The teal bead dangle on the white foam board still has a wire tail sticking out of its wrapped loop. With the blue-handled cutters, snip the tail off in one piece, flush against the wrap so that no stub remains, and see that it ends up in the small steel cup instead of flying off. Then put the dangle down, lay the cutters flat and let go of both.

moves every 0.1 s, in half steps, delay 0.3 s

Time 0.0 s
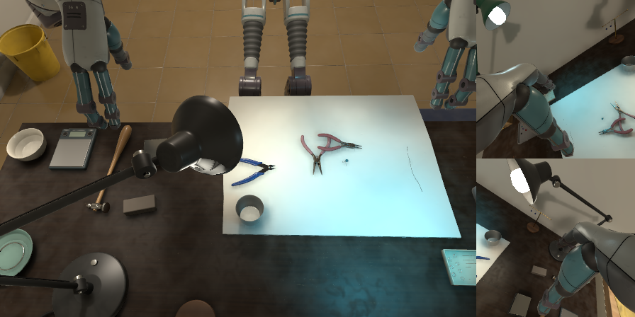C560 R438605349500600499497499400119t521486652i530630654m506630655e372618440 L585606355499600500502500600119t522514652i530370654m506370654e679602427

hold
Li499500500m500502500
Li497500500m500524498
Li494500500m500554482
Li493500499m502567454
Lm503550448
Lm502523462
Lm501506484
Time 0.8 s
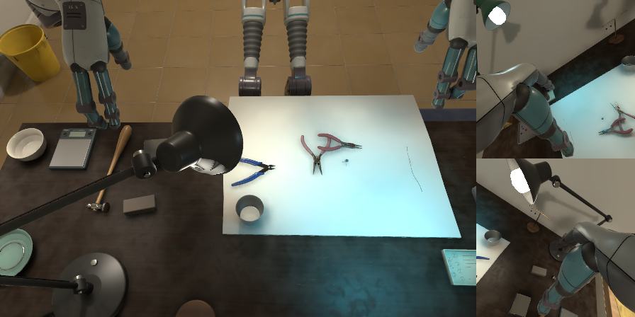C560 R438605349500600499497499400119t521486652i530630654m506630655e372618440 L585606355499600500502500600103t522514652i526371653m505409646e679602427

Lm500502492
Lm500500494
Ri499500500m500498500
Ri497500500m500476498
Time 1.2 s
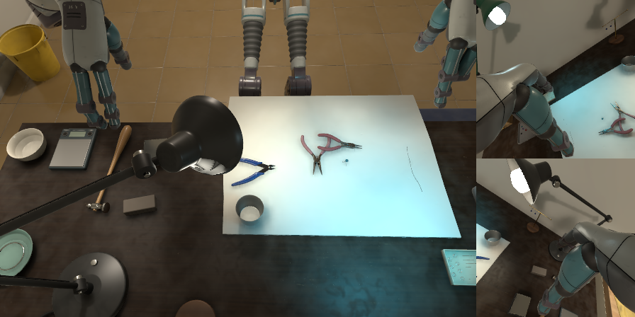C560 R438605349500600499497499400119t521486652i530630654m506630655e372618440 L585606355499600500502500600083t522514652i522374654m508445599e679602427

Ri494500500m501446482
Ri493500499m502432454
Rm502450448
Rm502477461
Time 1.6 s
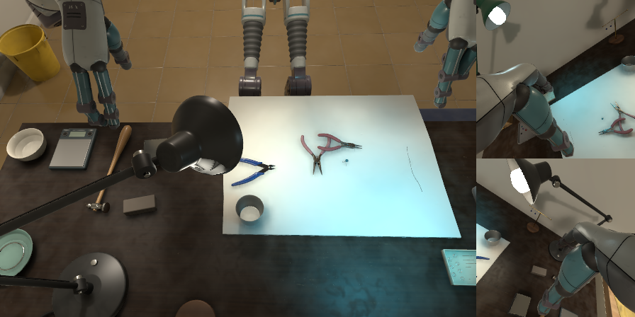C560 R438605349500600499497499400116t521486652i528629654m506616654e372618440 L585606355499600500502500600083t522514652i522374654m508445593e679602427

hold
Rm501498492
Rt500502500i499502499m500500494 Li499500500
Rt500501500i499503499 L494506499500508500500t500497501
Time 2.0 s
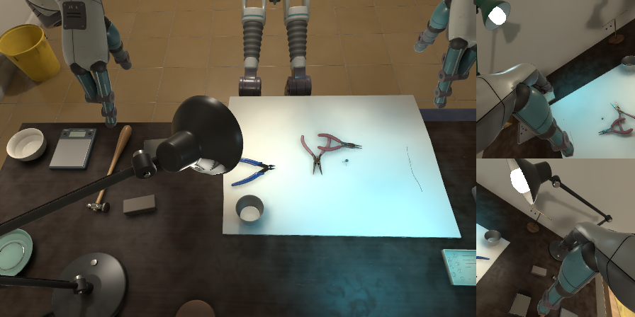C560 R438605349500600499497499400084t521486652i522626654m508555600e372618440 L585606355499600500502500600083t522514652i522374654m508445593e679602427

R497504501t500504501i499500500 L481516498500522500500i500503501m500500499
R494506504t500500501i500503499 L468528497500536500500t500490503i500510503m500500497
R491508505t500503501i500499500 L459538495500548500500t500499500i500503500m500501500
R491510505t500500501i500501500 L455542494499554502500t500497500i500504499m500500501
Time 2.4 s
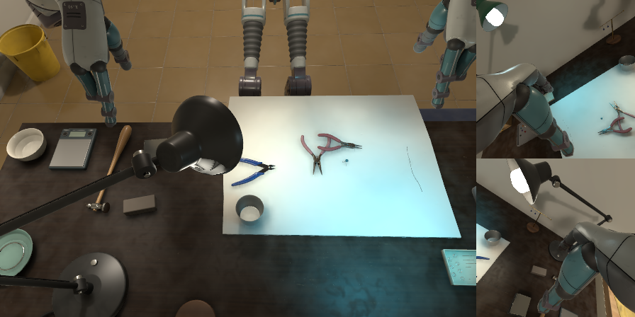C560 R438605349500600499497499400082t522488652i521625654m508555593e372618440 L584607355500600500507500600082t522513652i521375654m508445593e679602427

R494510504t500502501i500501500 L452544495499558502500t500497500i500503499
R494510504t500501500 L452546495499558502500t500492500i500508500e492528492
R492510503t500501500i500501500 L452546495499558502500t500490500i500510500e489526489
R491510505t500502501i500498501 L452544495501556503500t500489500i500511500
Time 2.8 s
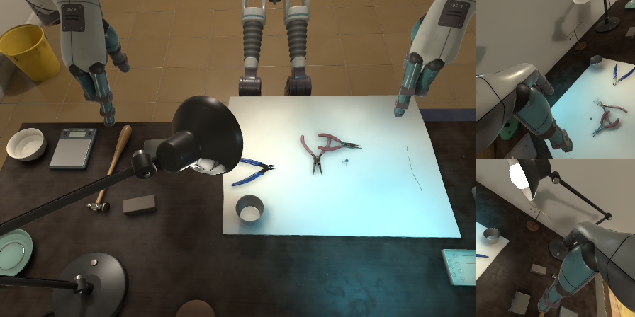C560 R437606350500600499497499400079t522489653i521623655m508555593e371618443 L575615354500600500542500591074t522508653i521382655m508446593e678608427

R491508505t500501500i500498500 L452544495501556503500t500490500i500510495
R491510505t500501500i500499500 L452544495499558502500t500491499i501510489
R494510504t500505501i500495501m500500499 L452544495499558502500t500490494i502509484
R493510506t500501500i500499500m500499500 L452544495502556501500t501490489i501503492
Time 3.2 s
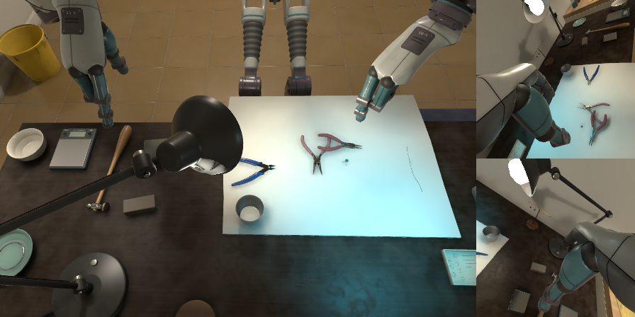C560 R435608351500600499497499400077t522492653i521624655m508555593e370618446 L564625353500600500576500564056t522496654i522394655m508445593e675614423

R491508505t500503501i500497501m500499500 L452544495502556501500t502490484i502503492
R491508505t500508501i500492501m500500498 L452544495501556503500i501503495e447526456
R491510505t500501500i500499500m500501500 L453544493499556502500t501495490i501503495
R491510505 L453544493500556500500t499496499i500504499m500500498
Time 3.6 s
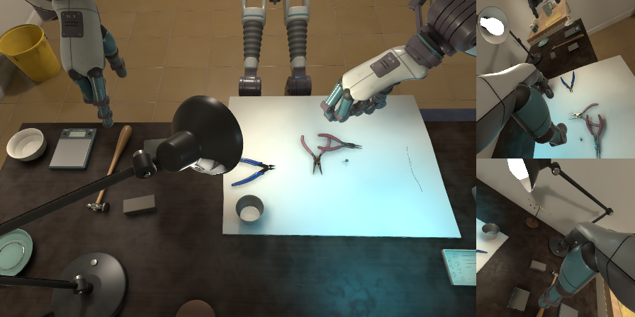C560 R433610352500600499497499400072t522494654i521620655m508554592e368619448 L554635351499600500597501526037t523483646i523404641m508445593e667622415

R491508505t500506501i500494501m500500499 L450544494500556500500t500499499i500500499m500500499
R491508505t500499499i500500499m500500501 L450544494500556500500t500499501i500502499
R493510506i500501500 L452544495500556500500t501495497i501504498m500500497
R494510504t500503500i500497500m500500499 L452542495501556498500t500500498i500499500m500500501e419512455
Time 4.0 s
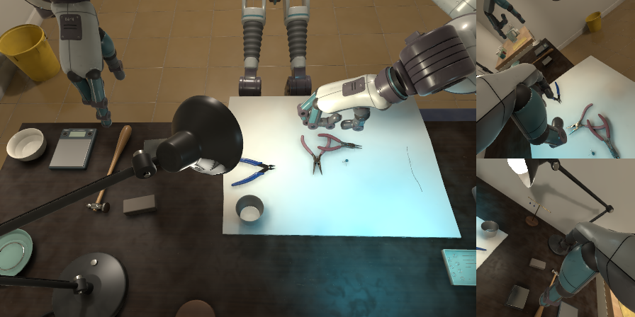C560 R432613353500600499497499400070t521497654i521619655m508555592e367619452 L543644350498600500598502483029t524476636i524409636m508445592e655628406

R492510503t500498499i500501499m500500501 L452542495501556498500e417506456
R489508504t500502499i500499499 L450542494501556498500e413508460
R491508505t500501500i500502500m500500501 L450544494500556500500t500502500e411506464
R493508506t500511501i500491501m500500497 L450544494500558500500e413494465
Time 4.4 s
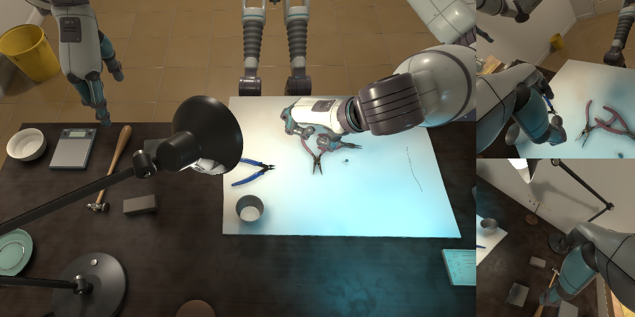C560 R430615354500600499497499400065t522500654i521615656m508555592e366619454 L533654349498600501582503443026t524474634i525410635m508445591e638634396

R493510506t500502500i500498500m501500500 L452544495501558498500e420466463
R491510505t500502499m500500501 L452542495499556497500e425440461
R491508505t500499499i500503499m500500502 L452540495498556499500e424426463
R492508508t500509500i501492500m500500498 L454542496500546500500e428436471
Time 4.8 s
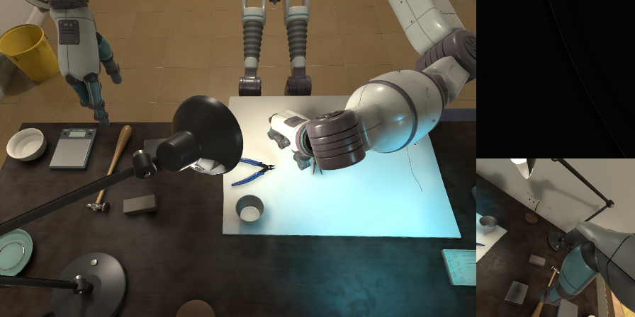C560 R428616355500600499497499400058t522504654i521611656m508555591e364618458 L522664348497600503550504414029t524476634i525408635m508445593e619634388

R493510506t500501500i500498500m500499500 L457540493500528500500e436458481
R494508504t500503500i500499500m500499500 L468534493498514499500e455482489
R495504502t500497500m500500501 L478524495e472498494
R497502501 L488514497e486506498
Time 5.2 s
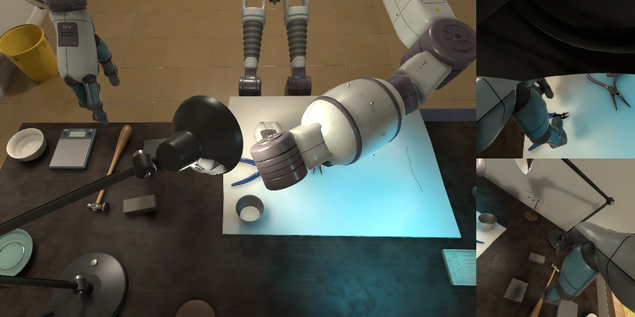C560 R426618356500600499497499400053t522508653i522609655m509555592e363618461 L512673347499600504515504401029t524476634i525408635m508445593e602621380

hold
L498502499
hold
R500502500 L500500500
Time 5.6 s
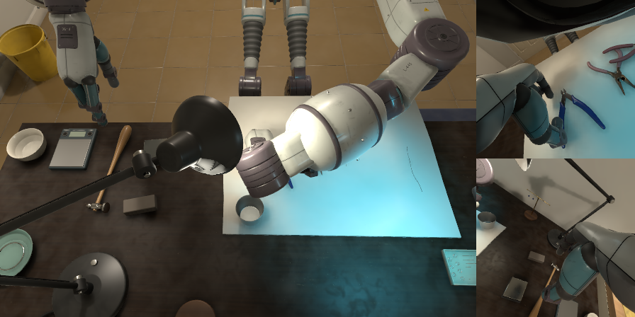C560 R426619356500600499497499400055t522506653i522610655m509554593e362618463 L507678346500600504511504401029t524476634i525408635m508445593e595620379

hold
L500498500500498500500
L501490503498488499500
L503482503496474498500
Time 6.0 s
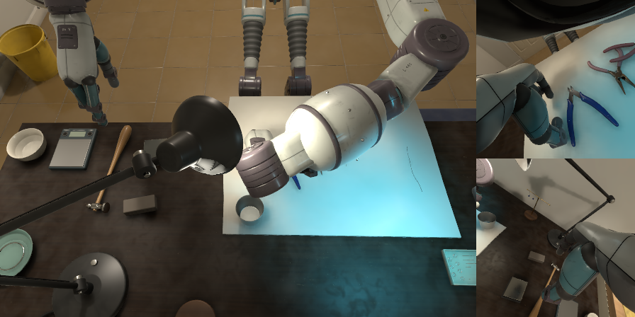C560 R426620356500600499497499400056t522506653i522610655m509554593e362618463 L507678345500600503511503401029t524476634i525408635m508445593e595620379

L509478504496458500500
L513482506497448501500e571498513
L517490505499442502500e578500516
L518496503501440503500e582506522
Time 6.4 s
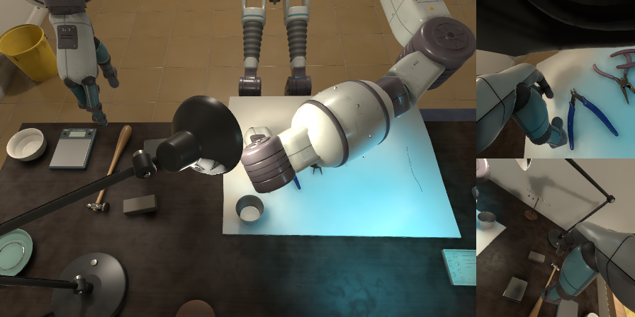C560 R425620356500600499497499400056t522506653i522610655m509554593e362618463 L507676346500600502521502402029t524476634i525408635m508445593e598619379

L521500502501440503500e584510527
L521498502501440503500e583506529
L523498503500440504500e582504531
L521498502500440504500e581500535
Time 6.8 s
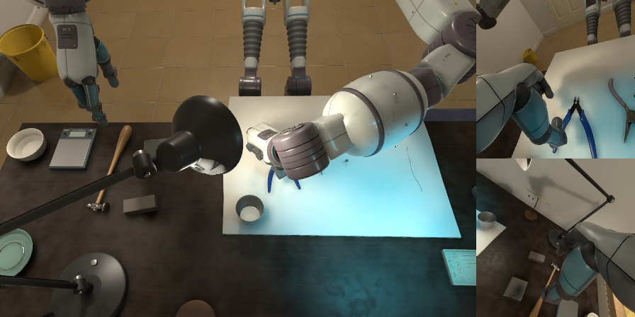C560 R426620357500600499497499400056t522506653i522610655m509554593e362618463 L511673347500600500564500423029t524476634i525408635m508445593e614619383

L520498504500440504500e575494534
L520500504500440504500e572492535
L520502504500440504500e567490535
L516506503501442503500e558488533
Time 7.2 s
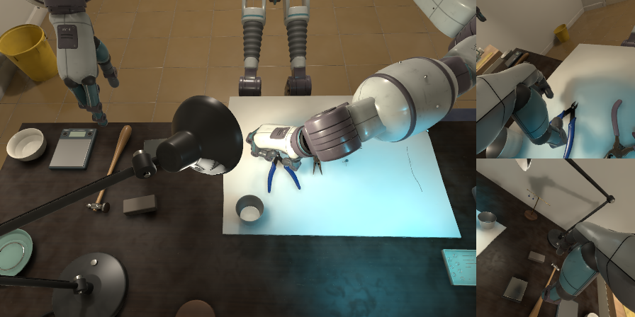C560 R426620356500600499497499400056t522506653i522610655m509554593e362618463 L515673347499600500589501453029t524476634i525408635m508445593e631619389

L510510502501454503500e540490524
L504514502499470502500e526494515
L502510501499484502500
L501502498
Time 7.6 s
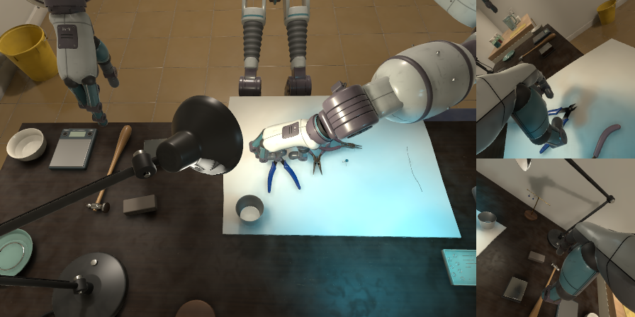C560 R426619357500600499497499400056t522506653i522610655m509554593e362618463 L519674348497600500600503501029t524476634i525408635m508445593e644617396

hold
hold
hold
L500502500
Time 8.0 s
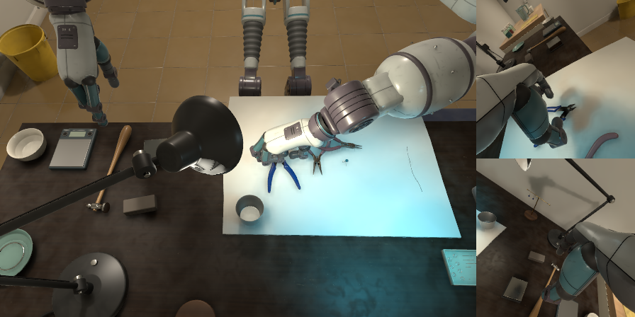C560 R426620356500600499497499400056t522506653i522610655m509554593e362618463 L519675348496600500599504511029t524476634i525408635m508445593e648616398

L501506498
L503508499
L503510499
L501510498
L501510498
L500510500
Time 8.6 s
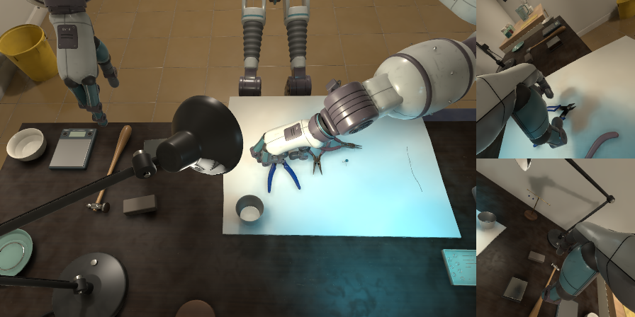C560 R426620357500600499497499400056t522506653i522610655m509554593e362618463 L519676348496600500599504511029t524476634i525408635m508445593e648617398

L500508500
L500508500
L500508500
L500508500
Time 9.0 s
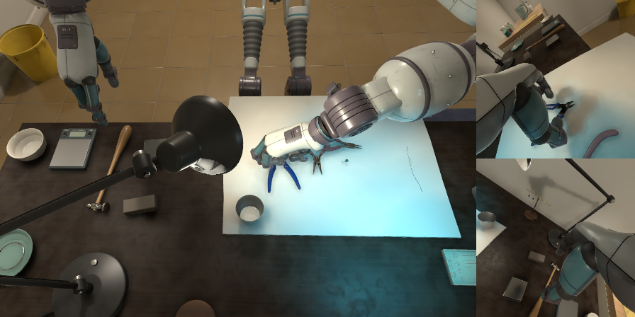C560 R426620357500600499497499400056t522506653i522610655m509554593e362618463 L519679348496600500599504511029t524476634i525408635m508445593e648618398

L501508498
L501508498
L500508500
L500510500
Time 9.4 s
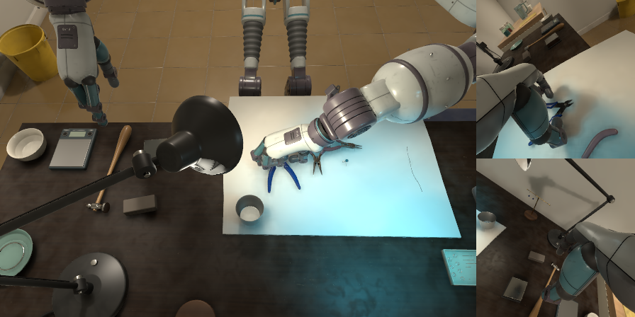C560 R426620357500600499497499400056t522506653i522610655m509554593e362618463 L519680348496600500599504511029t524476634i525408635m508445593e648619398

L500510500
L500508500
L500500500
hold
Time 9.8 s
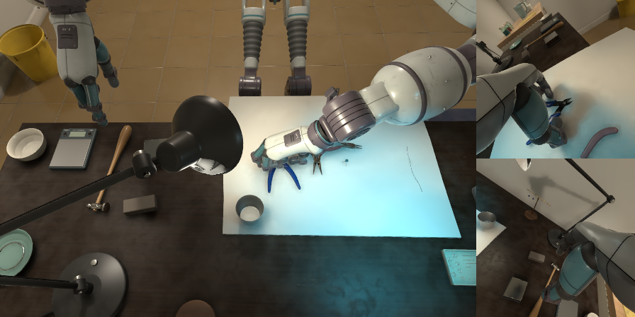C560 R426620357500600499497499400056t522506653i522610655m509554593e362618463 L520682347496600500599504511029t524476634i525408635m508445593e647620398

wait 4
Lt500498500i500502500
hold
L500502500t500496499i500504499m500500497
Lt501495499i501505499m500501496
L500502500t500498500i500501500m500500501
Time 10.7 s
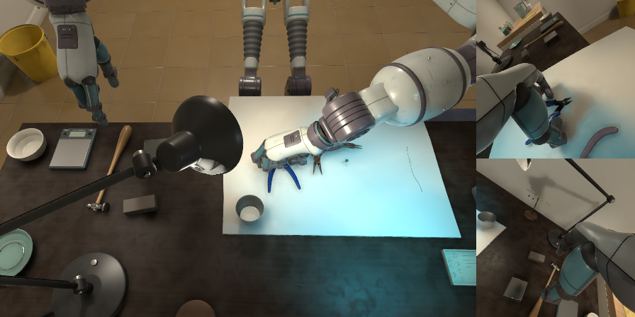C560 R426620357500600499497499400056t522506653i522610655m509554593e362618463 L520682347497600500599503511028t524476634i525409635m508445593e647620398

L500502500m500500502
L500502500t500499500i500501500m500500501
Lt500497499i500504499m500500496
hold
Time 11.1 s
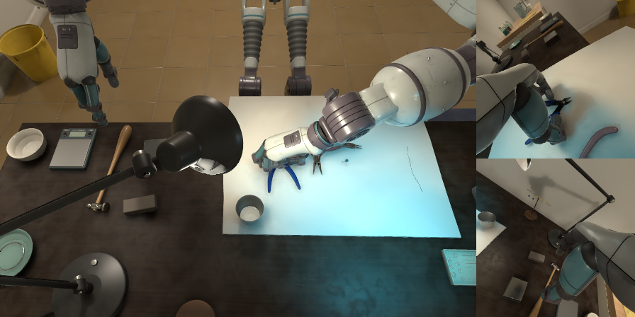C560 R426620357500600499497499400056t522506653i522610655m509554593e362618463 L520683347496600500599504511022t524472633i525412635m508446591e647620398

Lt500497500i500504500m501500496
L500502500t500497500m501500496
Lm500500496
L500504500t500496499i500504499m500500496
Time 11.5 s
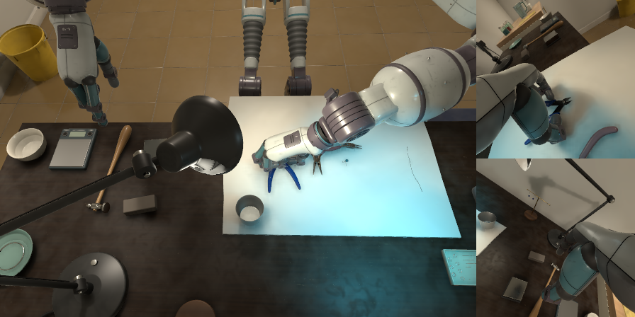C560 R426620357500600499497499400056t522506653i522610655m509554593e362618463 L520683347497600500599503511021t524471632i525414634m508446589e647620398

Li501504499m500500496
Lt500496499m500500496
L500502500
Lm500499497
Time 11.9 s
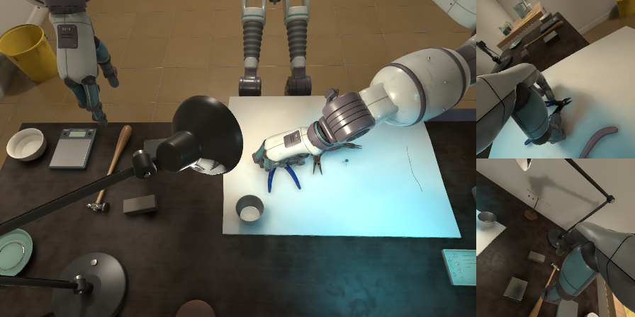C560 R426620357500600499497499400056t522506653i522610655m509554593e362618463 L520683347496600500599504511020t524470633i525414635m509446585e647620398

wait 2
L500504500
hold
L500502500
hold
